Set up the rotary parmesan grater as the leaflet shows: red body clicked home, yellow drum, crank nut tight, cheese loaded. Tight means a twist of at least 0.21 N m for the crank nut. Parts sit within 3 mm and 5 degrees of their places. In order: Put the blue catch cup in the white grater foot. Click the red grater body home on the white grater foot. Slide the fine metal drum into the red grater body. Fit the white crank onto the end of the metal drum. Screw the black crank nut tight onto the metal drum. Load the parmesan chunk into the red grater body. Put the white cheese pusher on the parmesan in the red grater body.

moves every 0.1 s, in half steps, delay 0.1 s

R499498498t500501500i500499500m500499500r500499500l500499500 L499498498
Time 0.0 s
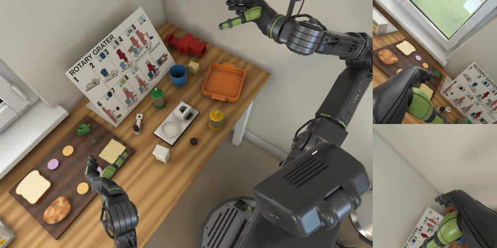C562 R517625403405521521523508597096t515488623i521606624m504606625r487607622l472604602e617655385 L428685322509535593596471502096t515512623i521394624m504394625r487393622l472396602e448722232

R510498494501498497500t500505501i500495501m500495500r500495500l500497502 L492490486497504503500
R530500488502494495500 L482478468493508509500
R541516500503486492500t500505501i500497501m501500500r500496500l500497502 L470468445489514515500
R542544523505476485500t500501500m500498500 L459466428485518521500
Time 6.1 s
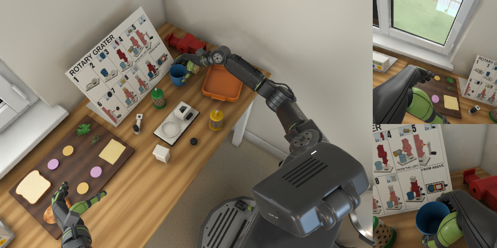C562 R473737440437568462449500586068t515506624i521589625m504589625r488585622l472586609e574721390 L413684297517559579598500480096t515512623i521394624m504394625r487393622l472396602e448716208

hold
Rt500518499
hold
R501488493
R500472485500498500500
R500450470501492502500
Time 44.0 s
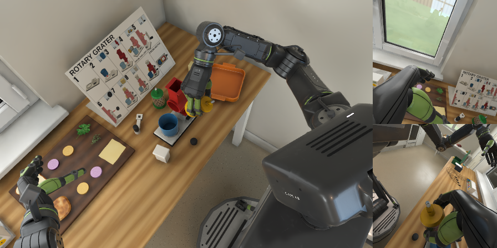C562 R498683364508598484448491415044t516517624i524575625m506577625r490542556l478542551e570672395 L412649303521558579597499475096t515512623i521394624m504394625r487393622l472396602e443679213

hold
hold
hold
hold
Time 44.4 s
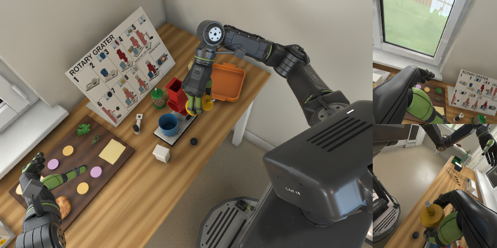C562 R499683366508598484448490415044t516517624i524575625m506577625r490542556l478542551e571672395 L413648305521559578597500475096t515512623i521394624m504394625r487393622l472396602e443679213

hold
Li501500500r500511501l500502501
Li502500500m501500500r500542494l502524507
Li502500500m502500500r502563467l506554496
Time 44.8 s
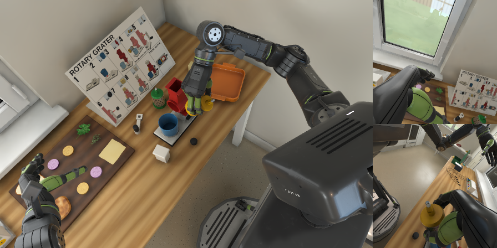C562 R498683365508598484448490415044t516517624i524575625m506577625r490542556l478542551e571672395 L413648304521559578597500475096t515512623i521394624m504394625r487396622l472396603e443679213

Lm502500500r503550448l507561468
Lr502523457l505538455
Ll501511465
Ll500500486
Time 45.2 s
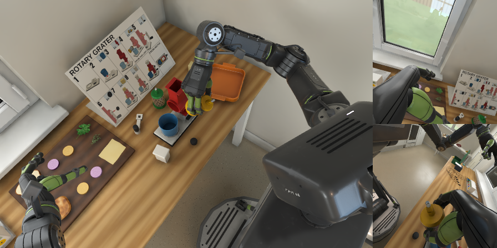C562 R498683366508598484448490415044t516517624i524575625m506577625r490542556l478542551e571672395 L413648304521559578597500475096t515512623i523394624m506394625r490460575l479462577e443679213

Lt500499500i501501500m500501500r500499495l500499494
R499496498503498501500 L511510511500496500500t500489501i500508501m500512500
R497490497504492505500 L526528526500488500500i500508501
R495486493508486510500 L536556539501482497500t500493501i500507501m500505500
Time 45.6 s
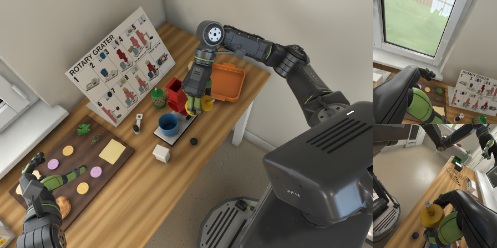C562 R498683365508599485448491415044t516517624i524575625m506577625r490542556l478542551e570672395 L413649305520559579597500476096t515509624i524397625m506397625r490460567l478461561e443680214

R494486492514478512500 L540584544506482493500i500502500m500501500
R490488487517472515500 L537598543514492486500t500491501i500506501m500504500r500500498l501500498
R491488484519468518500 L531598539521508478500t500499500i500499500m501500500r501500500l501500500
R492490482519466520500 L529592538524520475500t500491501i500504501m500504500r500500499l500500499
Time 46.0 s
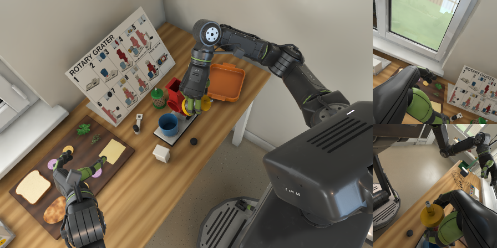C562 R496681364501600495463495407044t516517624i524575625m506577625r490542556l478542551e565671395 L421666314515554583599494486081t515500625i523405626m506405625r490460566l479461560e451692216

R492494482522466521500 L529582538524528475500t500504499i500499499m500499500r500500501l500500501
R492498482522464521500e486486502 L533574543524534475500
R494500485521464519500e492476506 L538570549524536475500t500505499
R494502485521464519500e493482505 L544568558522536475500
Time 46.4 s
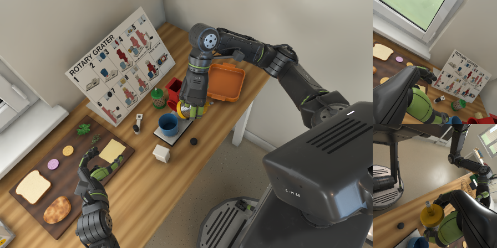C562 R493680361485598509489507401044t516517624i524575625m506577625r490542556l478542551e561669394 L429684324540533585591480464078t515499625i523406625m506406625r490460566l479461560e462703215

R494504485522464521500e488498498 L552568567519536477500
R492504486520464522500e488504496 L554558566516530480500
R492506486520464522500 L547542556511520489500
R492508486522464521500 L533524536507510495500
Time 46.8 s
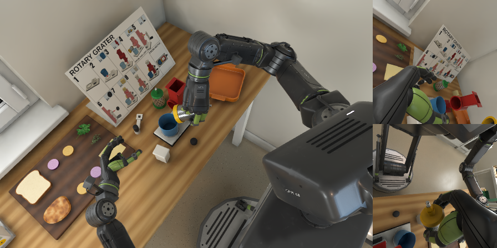C562 R491681359466592518513524404044t516517624i524575625m506577625r490542556l478542551e559667395 L440698337565512575575472440080t515501624i523405625m506405625r490460566l479461560e467709224

R490510487522464521500 L516508513
R488512488522464521500 L504500500
R487512490521464519500
R484514494521464519500
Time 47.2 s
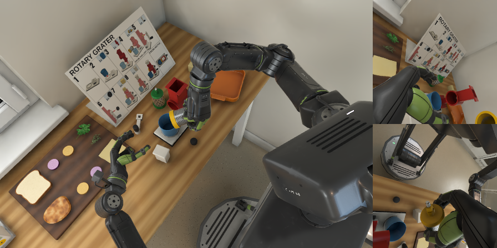C562 R487683357447582521533543416044t516517624i524575625m506577625r490542556l478542551e558668394 L444701342569508572571472435080t515501624i523405625m506405625r490460566l479461560e469711229

R482518494522464521500
R480520498522464521500
R477520501521464519500
R473524503521464519500 L501498497
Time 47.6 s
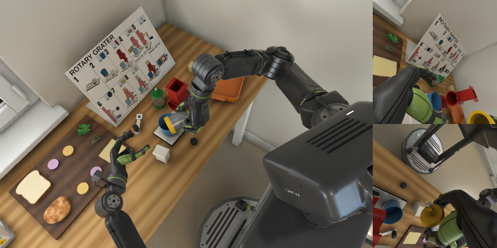C562 R482687356430570517546561436044t516517624i524575625m506577625r490542556l478542551e558671393 L444701342569508572571472436080t515501624i523405625m506405625r490460566l479461560e469711229

R468528507519466520500
R459534515519466520500
R451540523521468519500
R448540526517474515500
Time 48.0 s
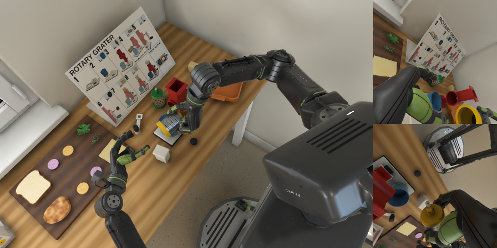C562 R474693358418557506550577459044t516517624i524575625m506577625r490542556l478542551e560674393 L444701342569508572571472436080t515501624i523405625m506405625r490460566l479461560e469711229

R451536527508484510500
R465524521504492505500
R486508508
hold
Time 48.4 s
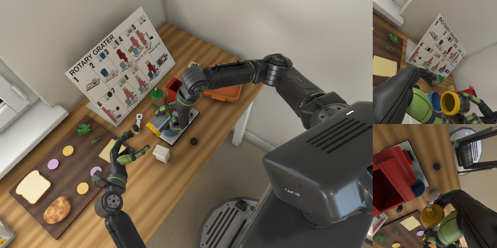C562 R463701363413550499549583473044t516517624i524575625m506577625r490542556l478542551e558676391 L444701342568508572571472436080t515501624i523405625m506405625r490460566l479461560e469711229

hold
Rt501529492r500501500
hold
R500498500501500502500 L503498503499502498500
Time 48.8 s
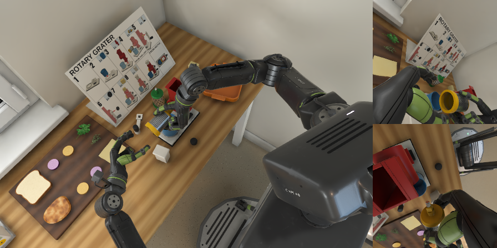C562 R463701363413550499548583473044t516517624i524575625m506577625r490543556l478542551e558676391 L444701342569508572571472436080t515501624i523405625m506405625r490460566l479461560e469711229

L519502518501504497500
L533506532505506496500
L537506537505506496500
L534504534
